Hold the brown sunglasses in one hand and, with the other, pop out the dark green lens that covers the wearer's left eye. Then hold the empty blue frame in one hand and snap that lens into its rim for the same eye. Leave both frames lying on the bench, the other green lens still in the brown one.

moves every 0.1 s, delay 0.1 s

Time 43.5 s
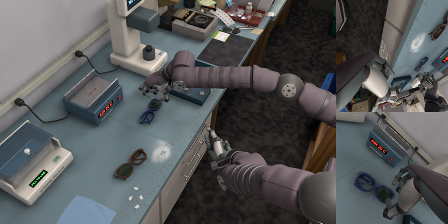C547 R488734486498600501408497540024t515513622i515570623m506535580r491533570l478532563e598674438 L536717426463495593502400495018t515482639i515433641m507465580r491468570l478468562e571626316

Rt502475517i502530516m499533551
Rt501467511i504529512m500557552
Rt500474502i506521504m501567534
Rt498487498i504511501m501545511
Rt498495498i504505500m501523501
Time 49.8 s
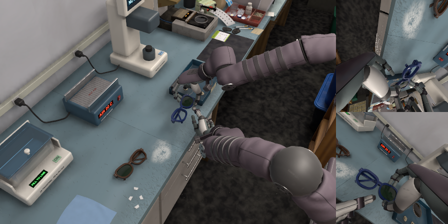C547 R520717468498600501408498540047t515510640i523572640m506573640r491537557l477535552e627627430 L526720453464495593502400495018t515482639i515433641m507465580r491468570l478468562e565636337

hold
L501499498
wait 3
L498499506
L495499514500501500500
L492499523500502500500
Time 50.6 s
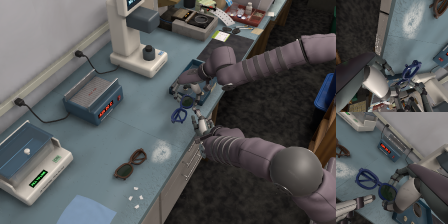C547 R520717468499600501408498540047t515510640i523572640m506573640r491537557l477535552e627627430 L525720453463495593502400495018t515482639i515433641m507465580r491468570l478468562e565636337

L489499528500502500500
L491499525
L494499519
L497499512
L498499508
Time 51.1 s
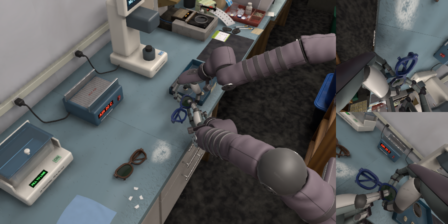C547 R520717468499600501408498540047t515510640i523572640m506573640r491537557l477535552e627627430 L522720464465495594502400495018t515482639i515433641m507465580r491468570l478468562e560642341

hold
hold
hold
hold
L501499501500501500500t500494500i500505500
L500499502
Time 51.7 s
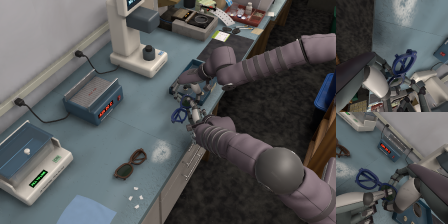C547 R520717468499600501408498540047t515510640i523572640m506573640r491537557l477535552e627627430 L521720466465495594502400495018t515482639i515433641m507465580r491468570l478468562e560644342

L500499502i500506500
L501499502t500496500i500506500
L501498501t500497500i500506500
Lt500497500i500501499
Lt500501500i500503499
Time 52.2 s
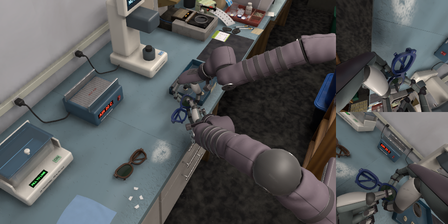C547 R520717468498600501408498540047t515510640i523572640m506573640r491537557l477535552e627627430 L521720467466495594502400495007t515475639i515441641m507465580r491468570l478468562e559645342

Lt501491498i502512496m500500498r500500498l500500499
L501499500t502477493i504526489m500500496r500500496l500499497
Lt504463486i506538479
Lt504461484i505539477m500500496r500500496l500499497
Lt504461483i504539476m500500496r500499496l500499497
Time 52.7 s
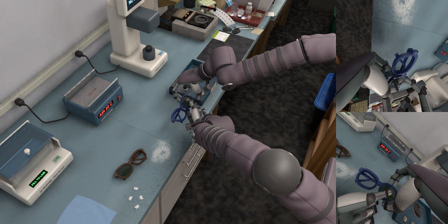C547 R520717468498600501408498540047t515510640i523572640m506573640r491537557l477535552e627627430 L521720467466495594502400495003t516472639i517444640m507465576r491467567l478467559e559645342

Lm500500496l500499497
Lt504463484m500500496r500499497l500499497
Lm500500496r500499497l500499497
Lm500500496r500499497l500499497
Rt501533492m500484495 Li507540476m500499497r500499497l500499497
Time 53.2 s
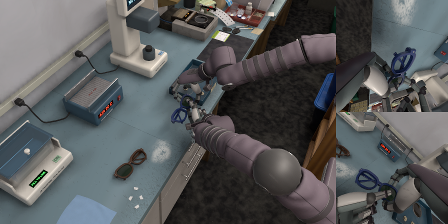C547 R520717468499600501408498540047t515510640i523572640m506573640r491537557l477535552e627627430 L521720467466495594502400495002t515471639i515443640m507465570r491466562l477466555e559645342

Lm500499498r500499497
Lm500498498r500499498
Lt502477492i504526488m500499499
Lt501496499i501505499m500501501r500500501l500500501
Lt500502500i500498500r500501502
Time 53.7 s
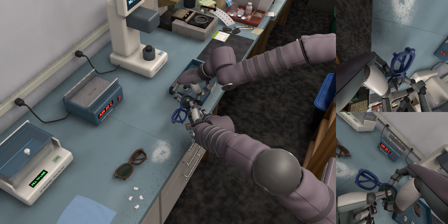C547 R520717468499600501408498540047t515511640i523572641m506573640r491537557l477535552e627627430 L521720467466495594502400495003t515472639i514443640m507463566r491464558l477465552e559645342

Lt500503500i501496500
Lt500509500i500493500m500500502r500501502l500501501
Lt500511500i500490499m500500507r500502505l500502505
Lt500508501i500493500m500501508r500501507l500502506
Lt500503501i500499500m499500508r500501507l500501506
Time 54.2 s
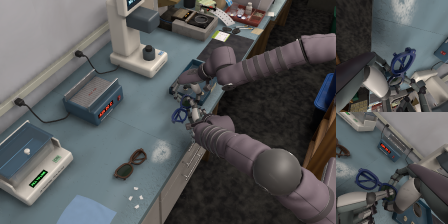C547 R520717468499600501408498540047t515511640i523572640m506573640r491537557l477535552e627627430 L521720467466495594502400495018t515482639i515433640m507465572r491467563l478466556e559645342

L501499497m499500505r500501505l500501505
L503499492m500499504r500501503l500501503
L506499485m500500502
L509499477r500500501
L513498469
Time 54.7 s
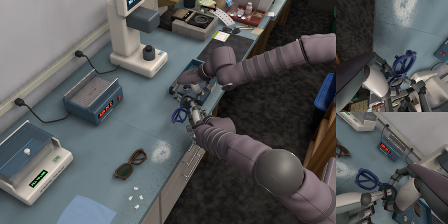C547 R520717468499600501408498540047t515511640i523572640m506573640r491537557l477535552e627627430 L522720464466495594502400495019t515483640i515434641m507465579r491468569l478468562e559644341

L516496460
R498501501 L518494451
R491505505 L521491443
R480511511 L521490441e513476456
R468517518t503532493 L520490445e512480457
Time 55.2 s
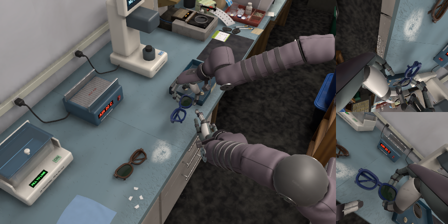C547 R518718470499600501408498540047t515511640i523572640m506573640r491537557l477535552e626628431 L529718445466495594502400495018t515483640i515434641m506465579r491468570l477468562e564634330

R459522523 L518492454e511485463
R454525526 L514494465e511489472
R454525526 L510495476e508493481
R456523525 L506496487e504496490
R460521523e463575509 L503498494e501499496
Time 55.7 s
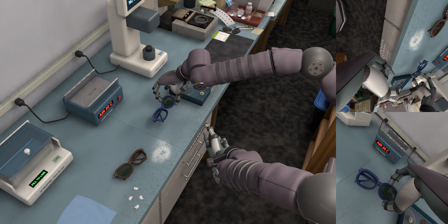C547 R499728480499600501408499540047t515511640i523572640m506573640r491537557l477535552e611648437 L535715428466495594502400495018t515483640i515434641m506465579r491468570l477468562e570626315

R468521519e468573503 Le499501500
R478522515500500501500
R489518510
R496514505
R500510501
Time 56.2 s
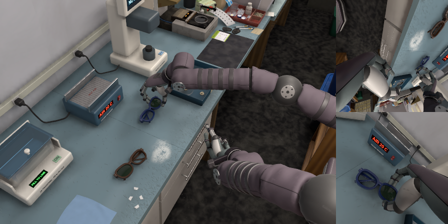C547 R488737487499600501408499540047t515511640i523572640m506573640r491537557l477535552e598676438 L535715427466495594502400495018t515483640i515434641m506465579r491468570l477468562e571626314

R500507499
hold
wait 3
Rt501518498i499490498m500491498
Rt500502500i500499500m500499500
Rt500498500i500502500m500502500
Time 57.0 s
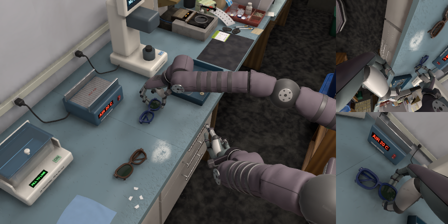C547 R487740487498600501408498540047t515510640i523572640m506573640r491537557l477535552e597679438 L535715427466495594502400495018t515483640i515434641m506465579r491468570l477468562e571626314

Rt500496500i500504500m500504500
Rt500491500i500509500m500509500r500499502l500499502
Rt500489500i500511500m500511500r500497507l501498505
Rt500494500i500507500m500506500r500496508l501498505
Rt500499500r500497508l501499506
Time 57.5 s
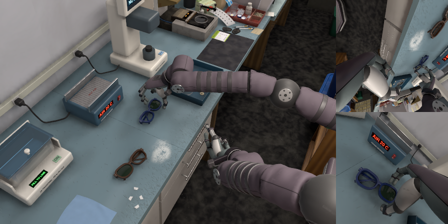C547 R487740487498600501408498540069t515499640i524583641m507584641r491534561l477534555e597679438 L535715427466495594502400495018t515483640i515434641m506465579r491468570l477468562e571626314

R503497499t500502500r500499506l500499505
R503491498r500500504l500498505
R505482498r500500503
R506473497
R512464498
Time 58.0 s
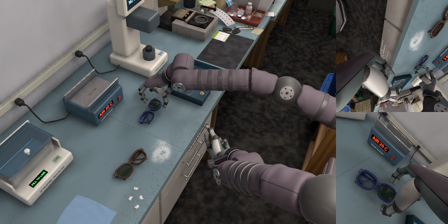C547 R488736486498600501408498540069t515500640i524584641m507584641r491532570l478531562e598677438 L535715427466495594502400495018t515483640i515434641m506465579r491468570l477468562e571626314

R521458498
R528456499
R531459499
R528466499
R522474499
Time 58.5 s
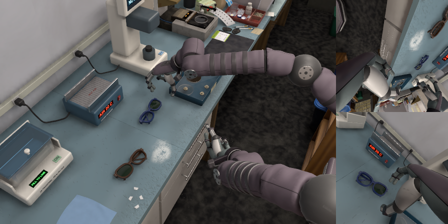C547 R496721486498600501408498540069t515500640i524584641m507584641r491532570l478531562e607657441 L535715427466495594502400495018t515483640i515434641m506465579r491468570l477468562e571626314

R515482499
R509490499
R504495499
hold
hold
